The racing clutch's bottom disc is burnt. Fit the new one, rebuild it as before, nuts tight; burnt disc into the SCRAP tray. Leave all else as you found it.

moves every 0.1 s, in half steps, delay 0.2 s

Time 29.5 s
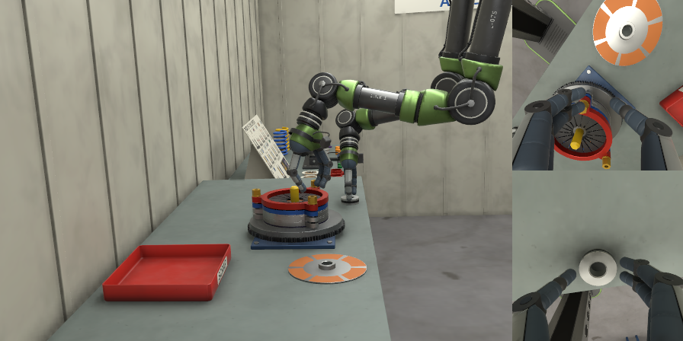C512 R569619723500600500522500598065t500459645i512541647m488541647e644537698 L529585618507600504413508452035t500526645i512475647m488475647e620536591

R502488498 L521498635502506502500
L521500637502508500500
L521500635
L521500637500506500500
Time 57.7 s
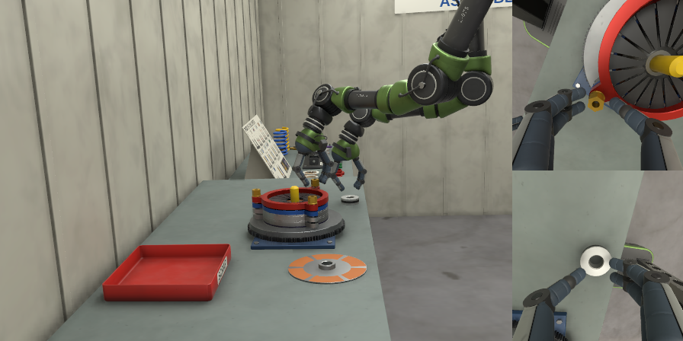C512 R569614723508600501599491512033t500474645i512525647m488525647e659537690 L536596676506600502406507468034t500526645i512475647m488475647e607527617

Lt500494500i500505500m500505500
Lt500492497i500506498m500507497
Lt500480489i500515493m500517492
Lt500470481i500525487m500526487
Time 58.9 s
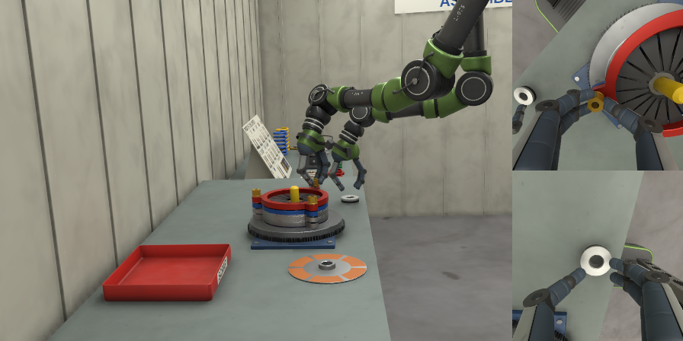C512 R569614723509600501599491512033t500474645i512525647m488525647e659537690 L536597675506600505427508433010t500513643i512487645m488486646e604524620

L506496500498354500500
L506496500498354498500
L506496500498354498500
L504496500498352498500
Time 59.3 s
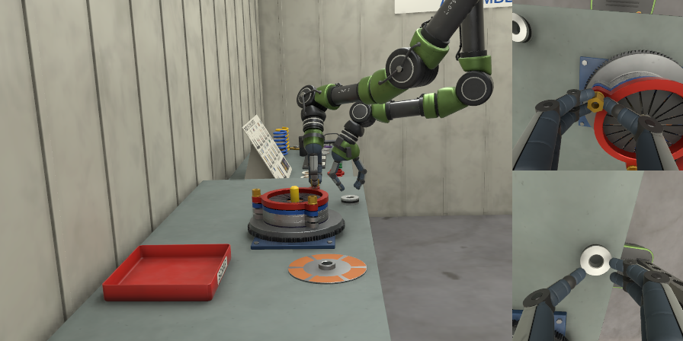C512 R569614723508600501599491512033t500474645i512525647m488525647e659537690 L537597675500600508496508400010t500513643i512487645m488486646e596517627

L504496500498352498500
L504496502498352498500
L502496502500352498500
L502496502500352498500
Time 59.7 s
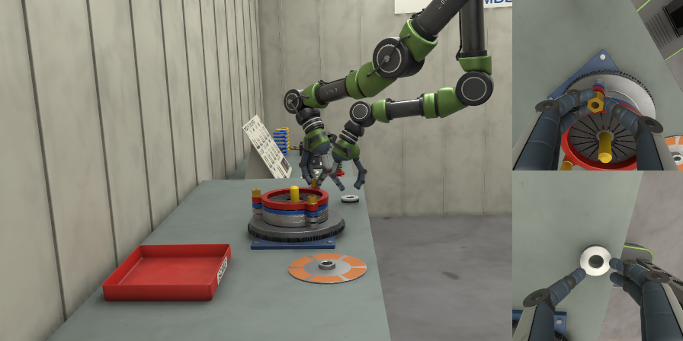C512 R569614723508600501599492512033t500474645i512525647m488525647e659537690 L537597675494600505569508428010t500513643i512487645m488486646e589510630

L502496500502352500500
L500496500502352500500
L500494500502352500500
L500492500502352498500
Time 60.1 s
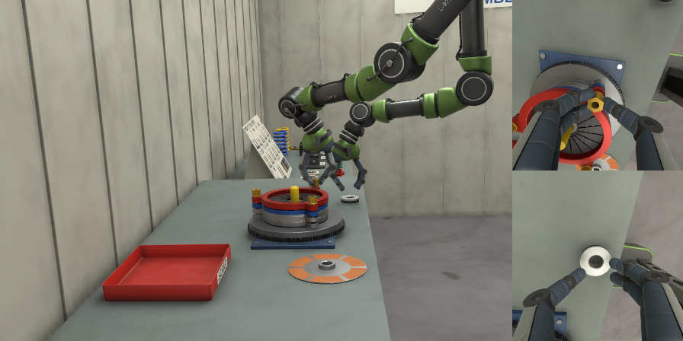C512 R569614723508600501599492512033t500474645i512525647m488525647e659537690 L537597676492600500600508500010t500513643i512487645m488486646e588513625

L500490498502352498500
L500488498504350500500
L500488496504350500500
L500486496504358502500
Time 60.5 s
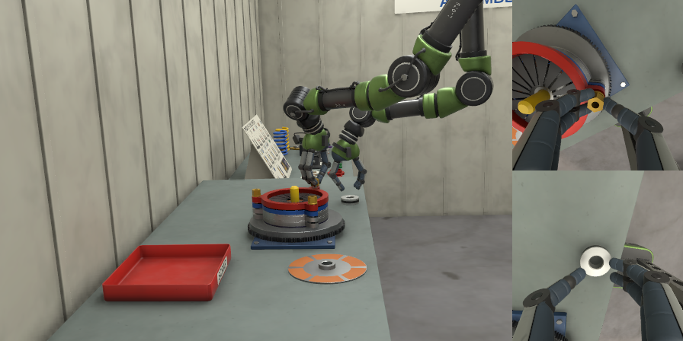C512 R569614723508600501599491512033t500474645i512525647m488525647e659537690 L537597676495600493569509572010t500514644i512487645m488487646e595521617

L502484496504396502500
L502478496
L504472496
L504472498
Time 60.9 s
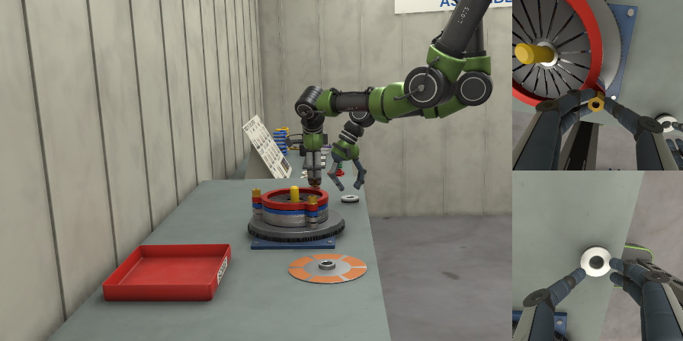C512 R569614723509600501599491512033t500474645i512525647m488525647e659537690 L537596676500600492507508599010t500514644i512487645m488487646e603528610

L502474500500496500500
L500474500
L500478500
hold
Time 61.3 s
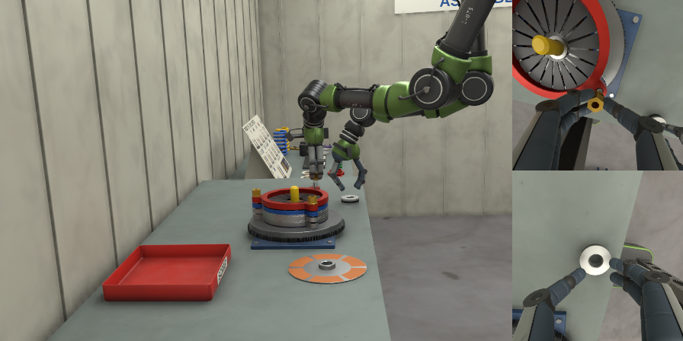C512 R569613723508600501599492512033t500474645i512525647m488525647e659537690 L537591676500600493500507600010t500514643i512487645m488487646e605529609

hold
hold
L502498498
hold
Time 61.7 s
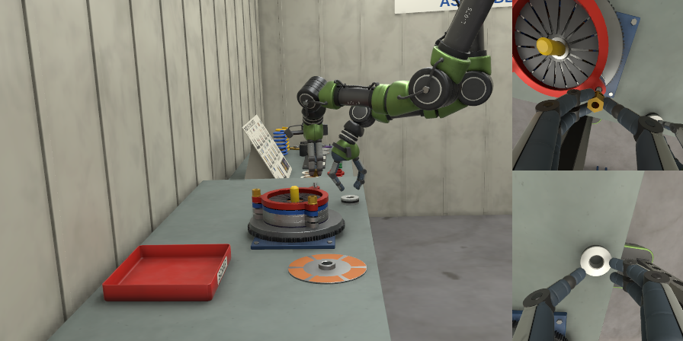C512 R569614723508600501599491512033t500474645i512525647m488525647e659537690 L537590676500600493500507600010t500514643i512487645m488487646e605529609

L500496496
L503482482
L503468462
L506470425
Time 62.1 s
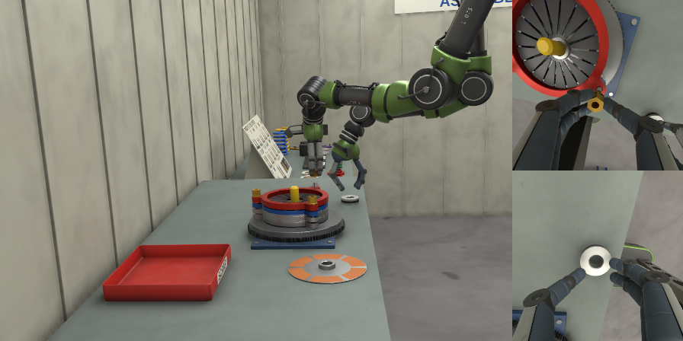C512 R569614723508600501599491512033t500474645i512525647m488525647e659537690 L537589676500600493500507600010t500514643i512487645m488487646e605529609

L507480391
L509492365
L511496355
L510498353
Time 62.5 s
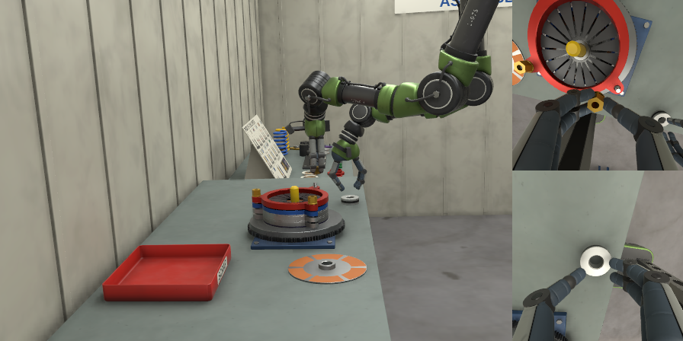C512 R569614723508600501599492512033t500474645i512525647m488525647e659537690 L538585664500600493500507600010t500514643i512487645m488487646e609531604

L510498353
L508498353
L508498353
L510498353496500500500
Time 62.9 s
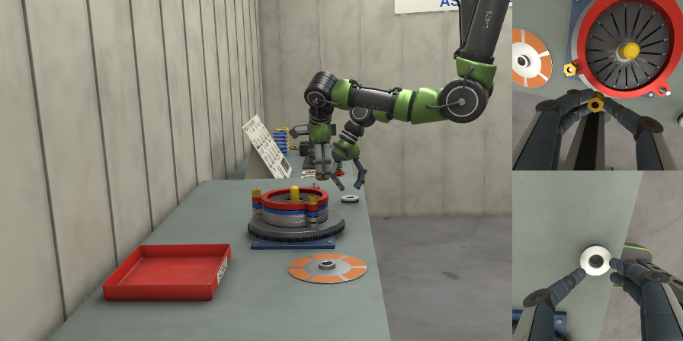C512 R569614723508600501599492512033t500474645i512525647m488525647e659537690 L539585641500600494500506600010t500514643i512487645m488487646e617535593

L510500353
L510500353
L508500353
L508498351
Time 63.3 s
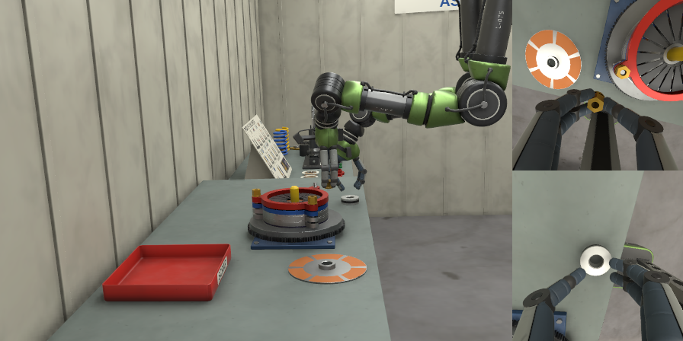C512 R569614723508600501599492512033t500474645i512525647m488525647e659537690 L540585617499600493500507600010t500514643i512487645m488487646e624537587

L510498351
L510498353
L510500353
L508498353
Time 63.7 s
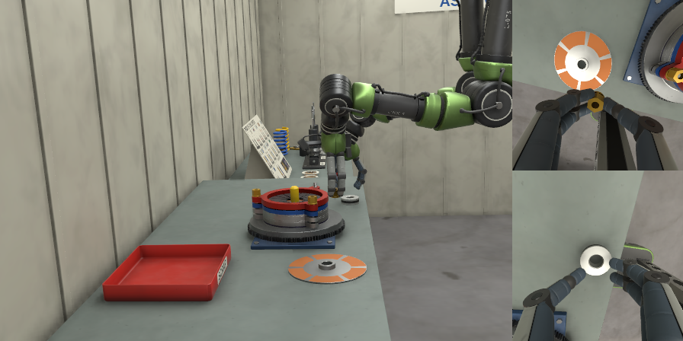C512 R569614723508600501599492512033t500474645i512525647m488525647e659537690 L541585593499600493500507600010t500514643i512487645m488487646e627537584

L508500353
L510502353496500504500
L509508357495500508500
L510530371496500502500
